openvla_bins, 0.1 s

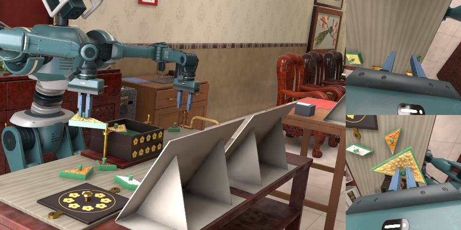R -297 -6 1551, -9 97 21, -95 -15 26, 14. L 50 -38 2047, -10 97 22, -82 -20 53, 40. Base. Camera 1406, 9 -97 -22

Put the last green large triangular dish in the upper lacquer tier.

141 125 146 128 124 127 1 128 128 128 128 128 128 92 128 128 128
